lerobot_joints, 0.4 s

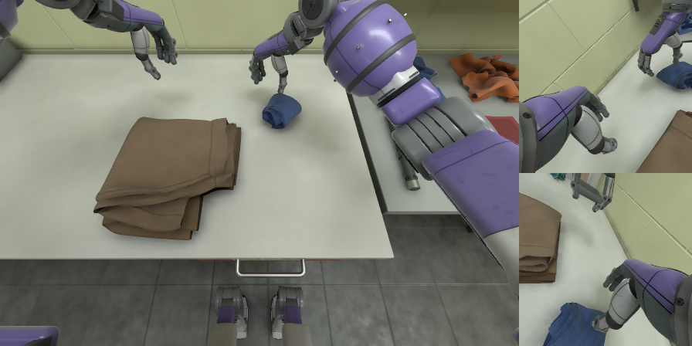R joints 88 17 -46 74 59 -75 -15, 625 -24 889, -2 -3 -100, 60 80 -4, 60, tips 15 9 124, 21 84 125, 4 84 125, -13 85 122. L joints 129 57 -103 100 78 -51 28, 592 219 963, 0 0 -100, -94 34 0, 43, tips 15 -18 124, 21 -76 125, 4 -76 125, -13 -76 121. Torso joints 391. Base. Head 0 62. Camera 163 0 1251, 47 0 -88, 0 -100 0
{"right_j1.pos": 88.2, "right_j2.pos": 17.1, "right_j3.pos": -46.4, "right_j4.pos": 73.6, "right_j5.pos": 58.8, "right_j6.pos": -74.9, "right_j7.pos": -15.0, "right_grip.pos": 63, "right_thumb_x.pos": 15.0, "right_thumb_y.pos": 9.2, "right_thumb_z.pos": 124.4, "right_index_x.pos": 20.6, "right_index_y.pos": 84.1, "right_index_z.pos": 125.2, "right_middle_x.pos": 4.1, "right_middle_y.pos": 84.2, "right_middle_z.pos": 124.9, "right_ring_x.pos": -12.7, "right_ring_y.pos": 84.7, "right_ring_z.pos": 121.6, "left_j1.pos": 129.3, "left_j2.pos": 57.0, "left_j3.pos": -102.6, "left_j4.pos": 99.7, "left_j5.pos": 77.8, "left_j6.pos": -51.2, "left_j7.pos": 28.3, "left_grip.pos": 44, "left_thumb_x.pos": 14.9, "left_thumb_y.pos": -18.3, "left_thumb_z.pos": 124.1, "left_index_x.pos": 21.3, "left_index_y.pos": -75.7, "left_index_z.pos": 125.2, "left_middle_x.pos": 3.6, "left_middle_y.pos": -76.0, "left_middle_z.pos": 125.0, "left_ring_x.pos": -12.6, "left_ring_y.pos": -76.3, "left_ring_z.pos": 121.4, "t1.pos": 391.3, "forward.pos": 0.0, "left.pos": 0.0, "turn_left.pos": 0.0, "pan.pos": 0.1, "tilt.pos": 62.1}

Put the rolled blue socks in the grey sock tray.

{"right_j1.pos": 84.9, "right_j2.pos": 23.1, "right_j3.pos": -43.0, "right_j4.pos": 82.8, "right_j5.pos": 61.0, "right_j6.pos": -75.1, "right_j7.pos": -13.6, "right_grip.pos": 87, "right_thumb_x.pos": 15.0, "right_thumb_y.pos": -2.2, "right_thumb_z.pos": 124.4, "right_index_x.pos": 20.6, "right_index_y.pos": 96.5, "right_index_z.pos": 125.2, "right_middle_x.pos": 4.1, "right_middle_y.pos": 96.4, "right_middle_z.pos": 124.9, "right_ring_x.pos": -12.7, "right_ring_y.pos": 97.0, "right_ring_z.pos": 121.6, "left_j1.pos": 129.3, "left_j2.pos": 57.0, "left_j3.pos": -102.6, "left_j4.pos": 99.7, "left_j5.pos": 77.8, "left_j6.pos": -51.2, "left_j7.pos": 28.3, "left_grip.pos": 45, "left_thumb_x.pos": 14.5, "left_thumb_y.pos": -18.2, "left_thumb_z.pos": 124.1, "left_index_x.pos": 21.3, "left_index_y.pos": -75.8, "left_index_z.pos": 125.2, "left_middle_x.pos": 3.7, "left_middle_y.pos": -76.0, "left_middle_z.pos": 124.9, "left_ring_x.pos": -12.6, "left_ring_y.pos": -75.8, "left_ring_z.pos": 121.4, "t1.pos": 391.3, "forward.pos": 0.0, "left.pos": 0.0, "turn_left.pos": 0.0, "pan.pos": 0.1, "tilt.pos": 62.0}
